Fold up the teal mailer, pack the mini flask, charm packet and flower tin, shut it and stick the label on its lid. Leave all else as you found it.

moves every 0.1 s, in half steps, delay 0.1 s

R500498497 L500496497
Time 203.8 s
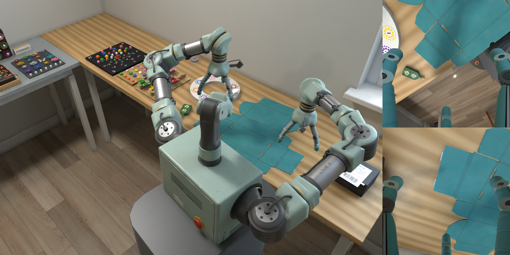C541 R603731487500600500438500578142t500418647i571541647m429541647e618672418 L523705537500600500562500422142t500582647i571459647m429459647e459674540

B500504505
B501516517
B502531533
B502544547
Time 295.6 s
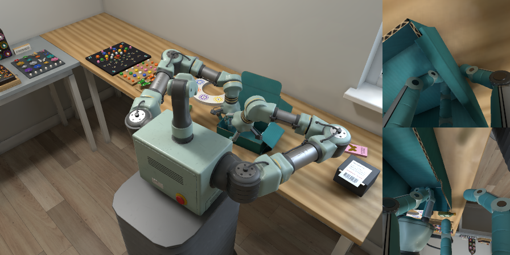C541 R539737507475585547405487472064t500460646i535520646m465519647e613695444 L538756536500600501418499557018t500532645i506494647m492494646e473680555

R536490503479502488500t500512500i490494500m510494500
R571482510458504479500t500509500i493496500m507496500
R596484537441506472500t500506498i492495498m509495497
R598492559437508471500t500502500i498499500m503499500 Lt500496499
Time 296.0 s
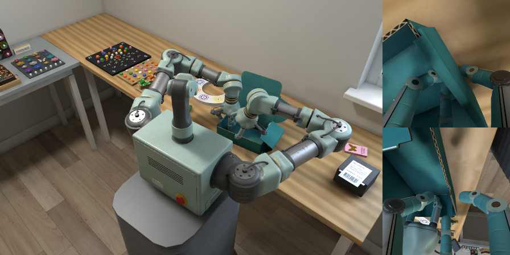C541 R547736507482592534404491475046t500469646i527516646m473515647e612689444 L538756536500600501418499557017t500532645i506495646m492494647e473681555

R585502569445508472500t500505499i495497499m506497498 Li499503499m500502499
R568506559457506477500t500513496i485492494m515491494
R543524536474504485500t500501500i498499500m502499500
R522546514t500496502i504503502m495503502 Lm501502499
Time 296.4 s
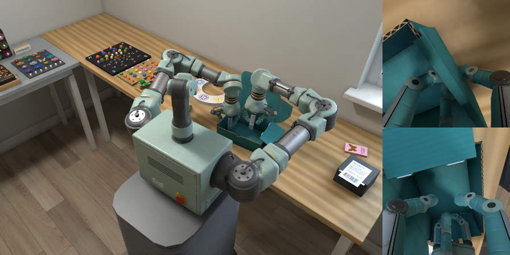C541 R562736518498600503402498480024t500479644i517510643m484509643e603677456 L538756536500600501418500557017t500531645i506495646m492495646e473680555

R506566502i507504504m491505504 Li499503499
R500572497m495503502
R500574497
R500572497e506566502
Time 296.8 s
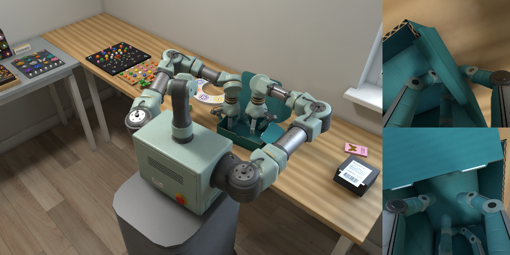C541 R563749519500600500402500481039t500472646i524514647m476514647e601685460 L538756536500600501418500557017t500531645i506495646m492495646e473680555

R500564497
R498552499
R498530499 L494496501t500496499i499504499
R498514499 L489496504
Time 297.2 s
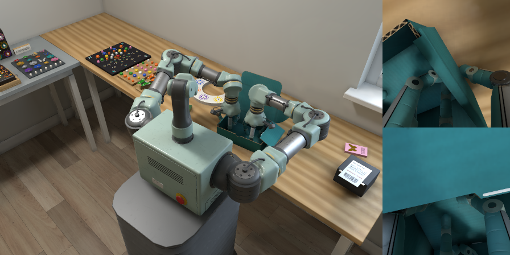C541 R563758519499600500402499481039t500472646i524514647m476514646e602692460 L538756536500600501418500557017t500532645i506495646m492495646e472681555

R500508497 L487498507t500495499m501502499
L485498509
R500508497 L484498510t500498499
L481498511t500501500i499505498
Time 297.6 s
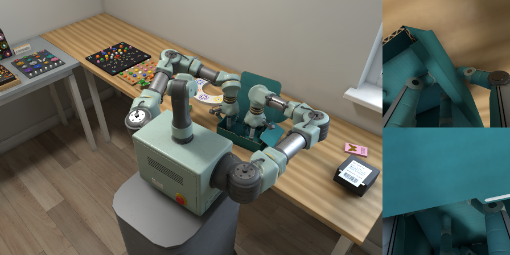C541 R563758519499600500402499481039t500473646i524514646m475514646e602693460 L536756537500600501418500558015t500527644i506493647m492493647e470681556

L484498510t500503501m502504499
Rt500499501i502500501 Lt500501501m502505498
Rt500498501i503500501 Lt500498500i499507497
Lt500495500m502505498
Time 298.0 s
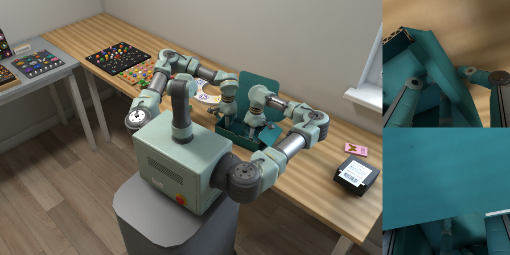C541 R563758519499600501402499481038t500474646i522514646m475514646e602693460 L535756538500600501418500558016t500528644i506494647m492494646e469681556

Rt500497501i504500501 Lt500494500i498507498
Lt500494500m502505499
Rt500497501i504500501 Lt500494499i498506498
Ri504500501 L498498499t500494499
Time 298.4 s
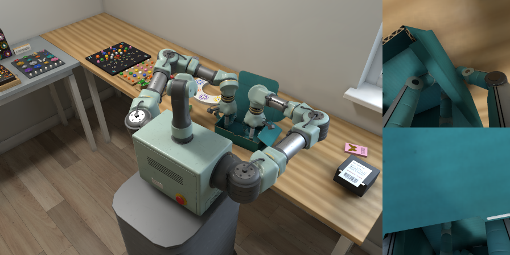C541 R563758519500600501402500481038t500473646i523514646m476514646e602693460 L534756538500600501418500557013t500525645i506495647m492495647e469680556

Rt500496501i505500501 Lt500493498m502504498
hold
Ri504501502 Lt500493498
Ri504501502 Lt500492497
Li497506497
Rt500496502 Lt500492497
Ri504502502
Rm499500501 Lt500491496m502504497
hold
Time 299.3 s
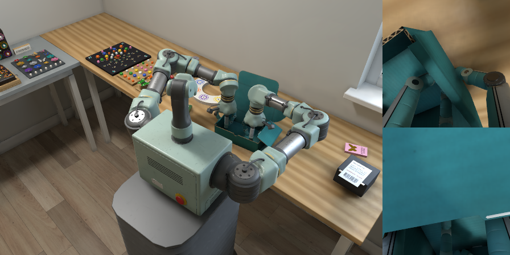C541 R563758519500600500402500481039t500472647i524513646m476514647e602692460 L534756539500600501418500557012t500524645i506495646m492495646e469680556

Rt500495501i505502502 Lt500490496
Li497507497
Ri505503502m499501501 Lt500490496
hold
hold
Lt500489495m502505499
Ri505503502
Rt500497501
Rm498501501 Lt500489495
Rt500498501i505504502 Lt500488495m502505498
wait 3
Lt500487495
Rt500498501
R501510496 Lt500500501i496506499m504504500
R501514496 Lt500503501i497504500m504503500
R501516496t500498501m497501501 L500498497t500504501i497503500
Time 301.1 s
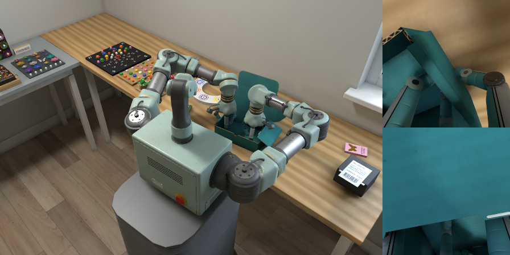C541 R563758519500600500402500481040t500472647i524514647m476514647e602692460 L534756539500600501418500558012t500525646i506495647m492495647e469680556

Rm497501500 L496500502t500493498i491506494m509506494
Ri506504502m497500500 L492502504t500483494i481512484m519511485
L489502507t500476489i472517474m528516475
L491500505i473515476m527514477
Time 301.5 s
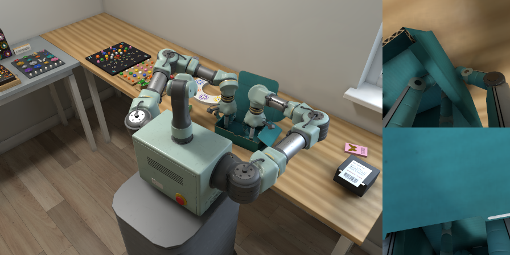C541 R563758519500600500402500481040t500472647i524514646m475515646e602693460 L534756539500600501418499557005t500521645i504499646m494499645e468681557

L491496505t500482491m527513478
L491496505
Ri506503502
R499516494t500497501m499499501 Li473515477
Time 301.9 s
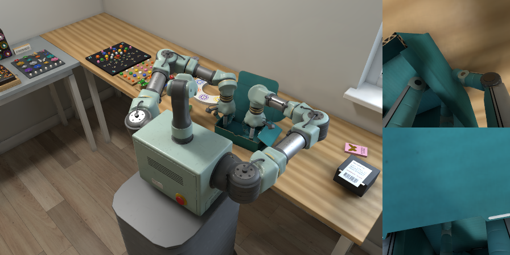C541 R563758519500600500402500481040t500473647i524515646m475515646e601692460 L533756539500600501418500558003t500517644i504498646m494498645e467681557

hold
hold
Rt500489501i513506502m493503501 L497498500
R499512494t500482500i519510501m487506500 L500498500
R499486494t500480500i521511501m485508500
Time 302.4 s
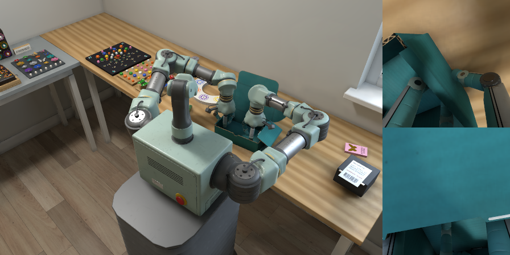C541 R563758519500600501402500481043t500470646i525515646m474515646e602693460 L533756539500600501418500558003t500517644i504498646m494498645e467681557

R499454494t500483500i520510501m485508500 L498498499m527515478
R496408499t500495500i514507501m491505500
R488376499503500500500t500505500i497499500m501500500
R468378493511498506500t500508500i490495499m505498500
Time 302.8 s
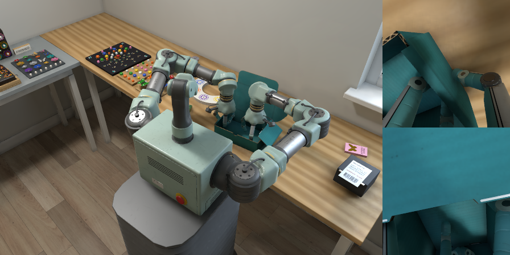C541 R563750519500600500402500481082t500452646i546526647m459523646e601683460 L533756540500600501418500557003t500518644i504499646m494499645e467681557

R444404481520498510500m506498500 Lt500483491
R412446467538498520500
R390478459553496526500i497499500m502499500
R379506469565496531500e537588468
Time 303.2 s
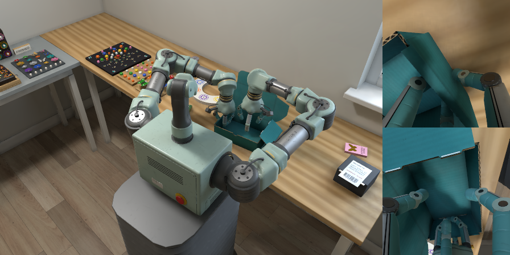C541 R552735516493599515402496480066t500459646i536520646m465521646e604679454 L533756540500600501418500557003t500518644i504499646m494499645e467681557

R382520489564494532500
R402526515547496524500
R428524530
R458514528509500505500
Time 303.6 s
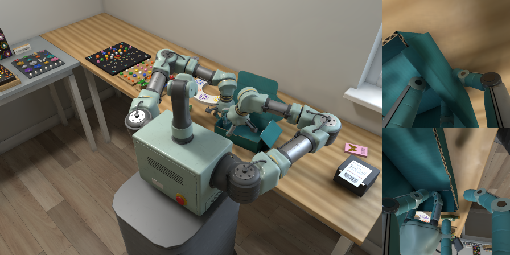C541 R534737515478587544404488475064t500460646i534520646m465520646e607692453 L533756539500600501418499557003t500518644i504499646m494499645e467681557

hold
hold
R500498497
hold
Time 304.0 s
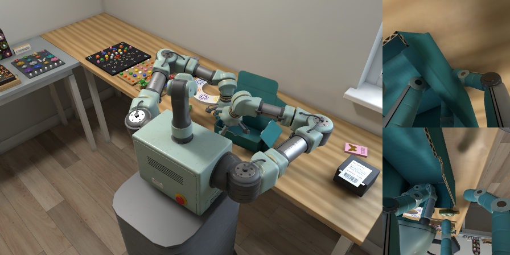C541 R529739519476585547404487474064t500460646i534520646m465520646e604696457 L533756540500600501418500557003t500518644i504499646m494499645e467681557

Lt500484492i474513479m526513480
Lt500486493i477512482m523511483
L500500497t500488494i479511484m521510484
Lt500489495i480510486m520509486
Lt500490496i481510487m519509487
Li482509488m518508488
Lt500490496
Lm517508489
R498500499 Lt500491496i483508488m517507489
R500510503
R499520507 Li483508489
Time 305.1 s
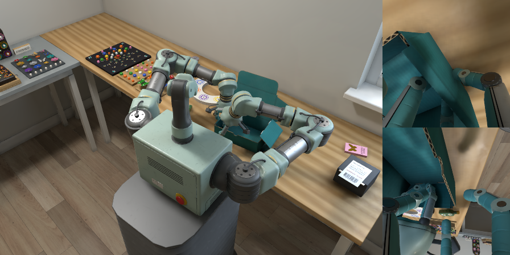C541 R529740519476585547404487474064t500460646i534520646m465520646e604696458 L533756539500600501418499557004t500520645i505499646m494499646e467681557

R501526508
R499526507
R500522503
R501520498
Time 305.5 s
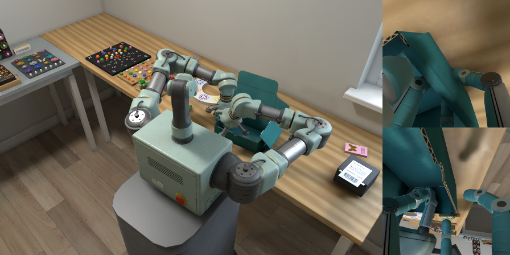C541 R529744521476585547404487474064t500460646i534520646m465520646e603700458 L533756539500600501418499557004t500519645i505499646m494499646e467681557

R504516495
R504514495 Lm516507490
R504516495
R502518494
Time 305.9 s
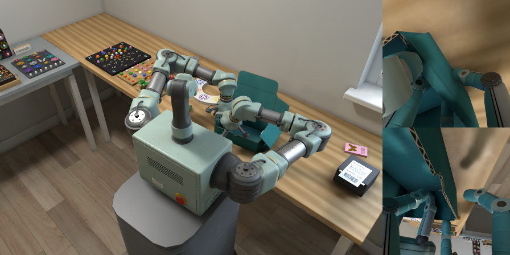C541 R530746521476584548404487474066t500460646i534520646m462522646e604703457 L533756539500600501418499557004t500520645i504499646m494499646e467681557

R501518496m504498501
Rm507497501
Rm509496501
R500512500m511496501
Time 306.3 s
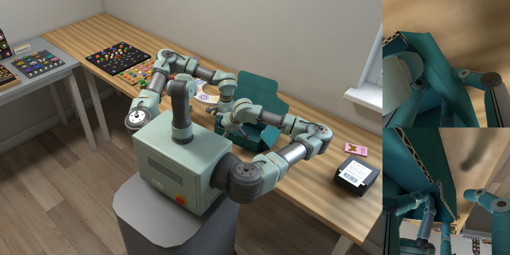C541 R530747520475583549404487474069t500460646i534520646m459523646e605704456 L533756539500600501418499557004t500520645i504499646m494499646e467681557

Rm512495501
Rm513495501
Rm514494500
Rm514494500 Lt500493497i487506492m513505492
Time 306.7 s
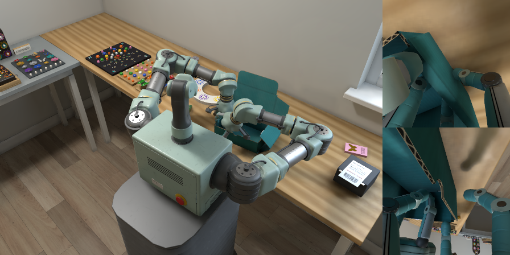C541 R530747520474583550404486474068t500460646i534520646m460522647e605704456 L533756539500600501418499558004t500520645i504499646m494499646e467681557

Rm515493499 Lt500498499i496502498m505502498
Rm516493499 Lt500501500i501500500m499500500
Rm516493499 Lt500502500i502499500m498499500
Rm517492499 Lt500503500i502499499m497499499
Rm518492498 L500500500t500504500i503498499m497498499
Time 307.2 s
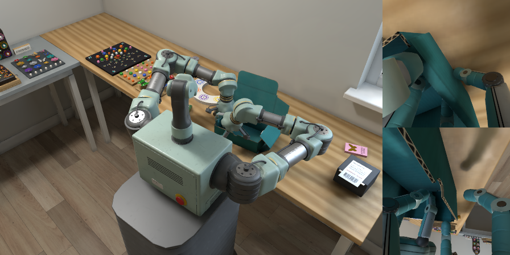C541 R530747520474583550404486474067t500460646i534520646m461522647e605704456 L533757539500600501418499557009t500522645i506498647m492498646e467681557

Rm519491498 Lt500510501i517490500m484490500
Lt500508501i520488500m482488500
Rm520491497 Lt500503501i520488499m483488500
Rm520490497 Lt500498500i513492499m494495500
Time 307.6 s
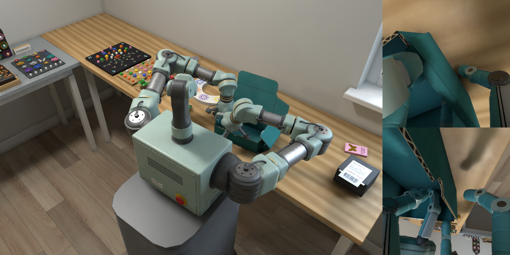C541 R530747520474583550405486474067t500460646i534520646m462522647e605704456 L533757539500600501418499557042t500531646i524486646m476486646e467681557

Rm521490497 Lt500495501m501500501
Lt500496500i501500501m504503501
Rm522490496 Li494504501
Lt500499500i493505501m504503500
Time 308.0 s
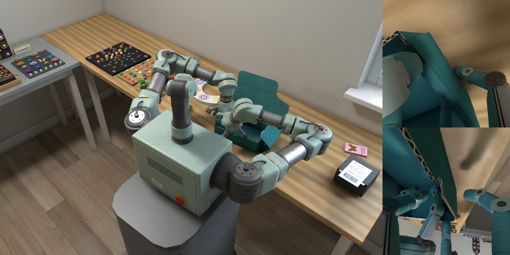C541 R530747520474583550405486474067t500460646i534520646m462522647e605704456 L533757539500600501418499557044t500527646i530483646m475485647e467681557

Rm523489496 Li494504501m503503500
hold
Rm523489495 Li497501500m502503499
Rm524489495 Li498501500
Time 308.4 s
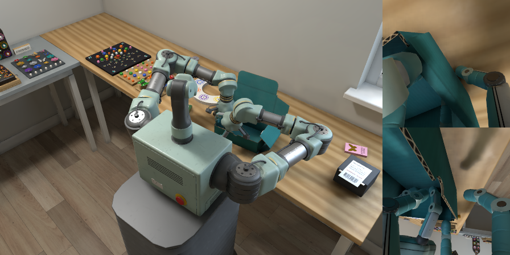C541 R530747521474583550405486474066t500460646i534520646m463521647e605704456 L533757539500600501418499557036t500526647i523486647m478487647e467681557

hold
Rm524489494 L500498497
Rm524488494 Le504494498
Rm525488494 Lm500501500
L501498498
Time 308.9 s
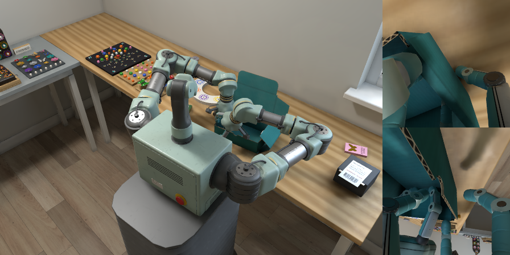C541 R530747521474583550405486474066t500460646i534520646m463521647e605704456 L533757539500600501418500557035t500526647i522487647m478488647e467681557

Rm525488494
hold
Rm526488493
hold
Lm499500500
Lm499500499
hold
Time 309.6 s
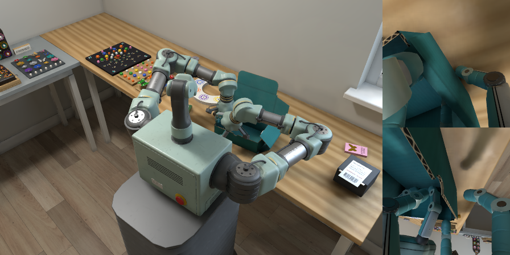C541 R530746521474583550404486474065t500460646i534520646m464521647e605704456 L533757539500600501418500557035t500526647i522487647m478488646e468680557

Rm527487492
Li501500500
Lm500500501
hold
Rm527487492
L501500498
Rm528487492 Li500501499
L502488501
L500466503
L502442507
L503428510
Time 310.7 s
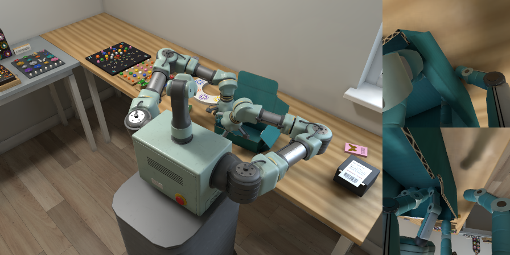C541 R530746521474583550405486474065t500460646i534520646m464521646e605704456 L533755540500600501418500558036t500526647i523487646m477487647e467679556

L503424512i500500501
Rm529487492 L499426512
L493436512
L483452515
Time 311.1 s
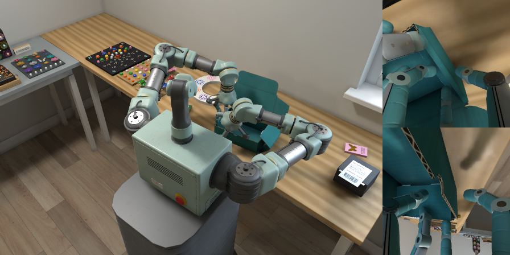C541 R530746521474583550404486474065t500460646i534520646m464521646e605704456 L533741542500600501418500557036t500526647i523487647m477487647e465670555

Rm529486491 L482472514
L485486509
hold
hold
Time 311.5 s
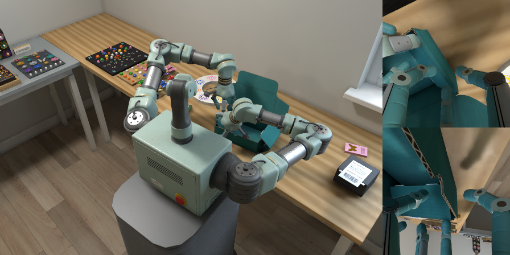C541 R529746521474583550404486474065t500460646i534520646m465520646e605704456 L530737544500600501418500557036t500526647i523487647m477487647e462668555

hold
Rm529486491
hold
Rm530486491 L501504498
L498514499
L497522500
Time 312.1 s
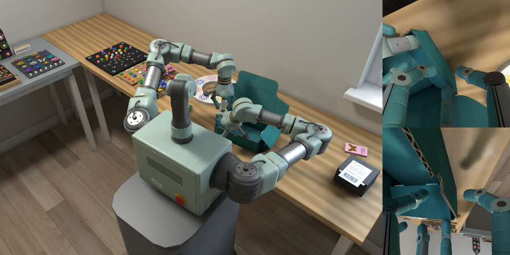C541 R529746521474583550404486474065t500460646i534520646m465520646e605704456 L530737544500600501418500557036t500526647i523487647m477487647e462668555

L497526500
R502514494494498495500 L500524500
R501506496 L501522498
R500498497 L500524500m500499500
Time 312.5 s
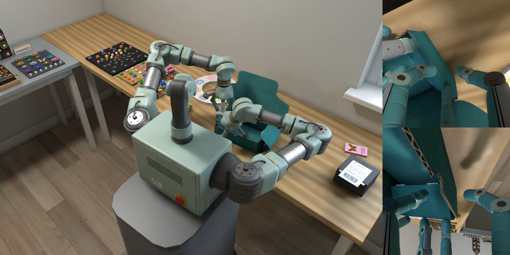C541 R529746521474583550405486473064t500460646i534520646m465519647e605704456 L530740544501600501418500557036t500526647i523488646m477488646e462670556

R501490498
R501482496m527489491
R501472488m523491491 Lm500497501
R497464490m491504503 Li499498502
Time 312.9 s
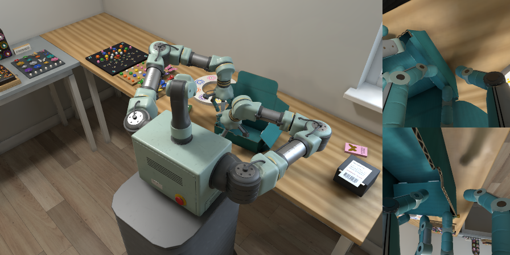C541 R529744520475584548404487474045t500460646i534520646m492508639e604700457 L530740544501600500418501558035t500526647i523489645m478489645e461671556

R498474493m477510507 Li499497502m500496502
Rm477510506 Lm500495502
Rm486507502 Li499496502
Rm493503501 Li498496503
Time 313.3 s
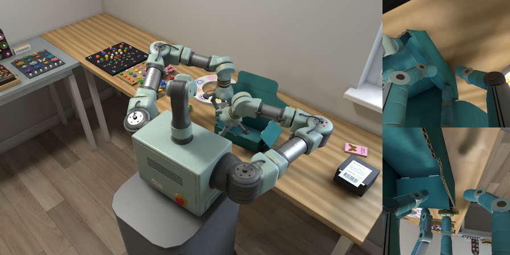C541 R529740519476585547404487473061t500460646i534520646m470518646e604697457 L530740544501600500418501557035t500526647i523488645m478489645e461671556

Lm500495503
Li498496503m500494503
hold
R502500501 Lm499494502
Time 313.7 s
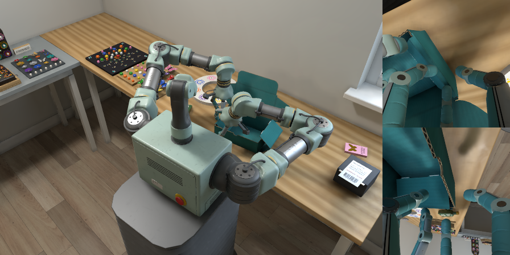C541 R529740519476585547404487473064t500460646i534520646m466519647e604697457 L530740544501600500418501557035t500526647i523488646m478488646e461671556

Li498495502
Lm499493502
hold
R500498500
Lm499493502
R501498498t500504500i497498500m504498500
R514490485i496497500
R528480474499502502500t500505500m504498500
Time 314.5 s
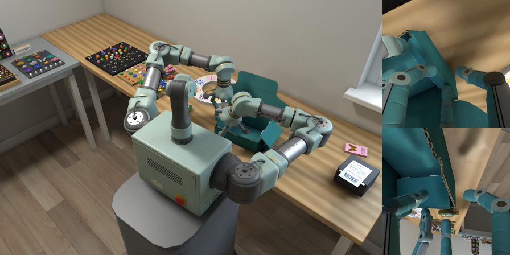C541 R529741520476585547404487473062t500461646i534520646m467519647e604697458 L530740545501600500418501557036t500526647i523487646m478488647e461671556

R539474467493512512500t500505500i496498500m504498500e534494453 Lm498493502
R541474471486524525500t500504500i496498500m504498500
R541482489481532534500t500504500i496498500m504498500 Li497495503m498492502
R540488511480536535500t500504500i496498500m504498500
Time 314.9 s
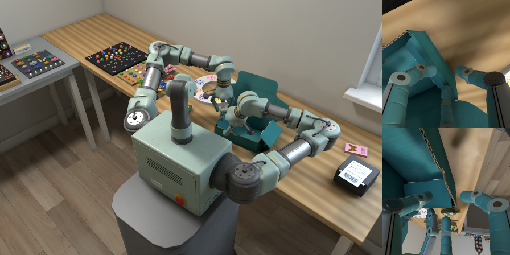C541 R535737515472585546404478482049t500467646i528517646m472516646e610695449 L530740544501600500418501557036t500526647i523487646m478488647e461671556

R539496531477536536500t500504500i496498500m504498500 Li498495502
R535502546477536536500t500504500i496498500m504498500
R535504553476536534500t500504500i496498500m504497500 Li499494502
R534506554474536533500t500504500i496498500m504497500 Lm498495501
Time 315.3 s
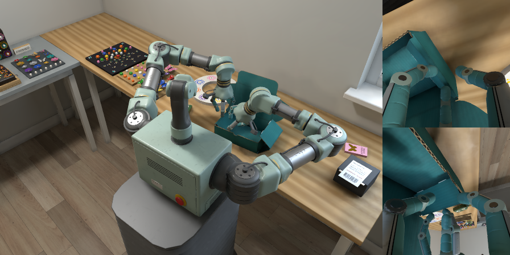C541 R541736520464584541410457507039t500473646i524514646m477514646e611698447 L530740544501600500418501557036t500526647i522488647m478485647e461671556

R533506552474536533500t500504500i496498500m504497500
R529510548473536532500t500504500i496497500m504498500 Lm498496501
R519522540474534530500t500504500i496497500m504498500 Lm498497502
R505534532476528524500t500504500i496497500m504498500
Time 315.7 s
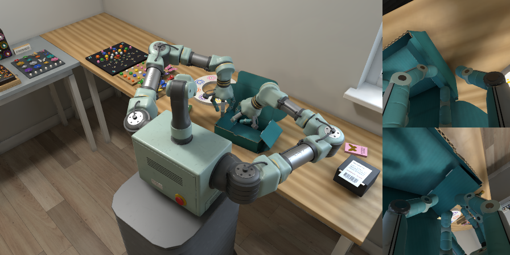C541 R546737528457582537422445530029t500477646i520512646m481511647e610699448 L530740544501600500418501558036t500526647i522488647m478485646e461671556

R496546522485518516500t500504500i496498500m504498500 Li499493502m498498502
R488550516t500504500i496498500m504498500
R487548510t500504500i496498500m504498500 Li499493502m497499502
R488538509500502500500t500504500i496498500m504497500
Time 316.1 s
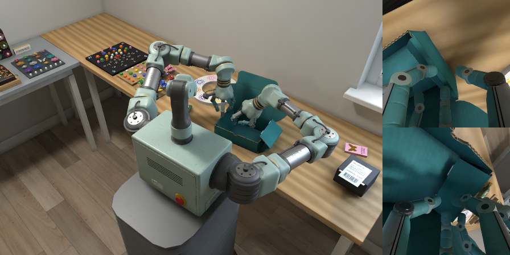C541 R546745532452581534434441546017t500483646i515509646m486508647e607705452 L530740544501600500418501558036t500526647i522488647m478485647e461671556

R485528509t500504500i496497500m505497500
R483522512t500504500i496497500m505497500 Lm497500502
R479522514t500504500i496497500m505497500 Li500492502
R479524514t500504500i495498500m505497500
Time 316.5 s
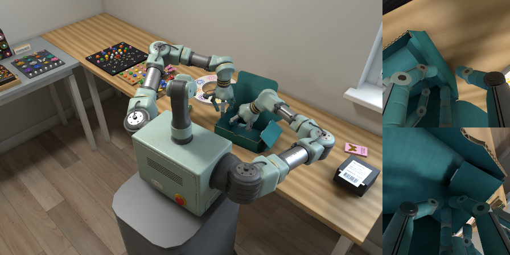C541 R543750534452581534434441547008t500487646i511506647m491505647e606708453 L530740544501600500418501558036t500526647i522488647m478485647e461671556

R479522514t500504500i495498500m505498500 Lm496501502
R479518514t500504500i495497499
R480514515t500505500i496498499 Li499491502
R480512512t500503499i495498498m505497497 Lm496502502
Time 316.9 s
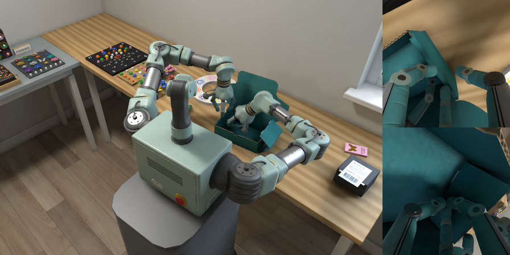C541 R539754537452581534434441547000t500491647i507504648m494503648e603711457 L530740544501600500418501558036t500526647i522488646m478485647e461671556

R480510512t500504497i493496496m507496495 Li500491502
R484506510t500505497i493496496m507496496
R484504510t500505498i493497497 Lm495502501
R484504510 L497522500
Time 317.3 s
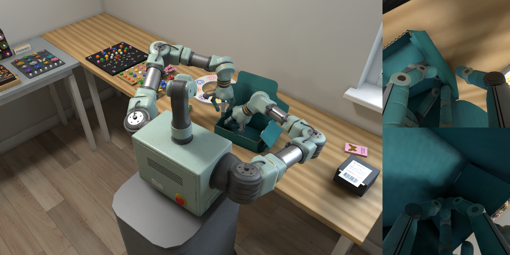C541 R537756538452581534434441547000t500491647i507502647m494502647e601712458 L530740544501600500418501558035t500526647i521486646m479487646e461671556

hold
Li503498502m494499503
Ri494498497 Li501505499m493496505
Rt500505497m506499497 Li500506499m492494506
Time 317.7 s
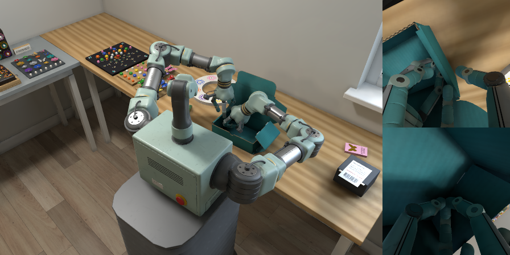C541 R536757540452581534434441547000t500491648i507502647m494502647e600712460 L531741545501600501418500558036t500526647i522480648m480492643e461671556

Li500505499m491493506
Lm490492506
Rt500504498 L493516499496500505500m490491506
L494512501490502510500m489490507
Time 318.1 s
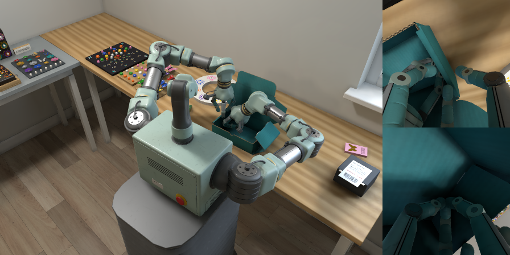C541 R536757540452581534434441547000t500491647i507502647m494502647e600712460 L531741545502600502418500558034t500526647i523487647m480492644e461671556

Ri495498497 L496510502482504514500m489489507
L499508502476504517500m488489507
Rm506500497 L499508502476508517500m488489506
L498510503483518515500m487488506
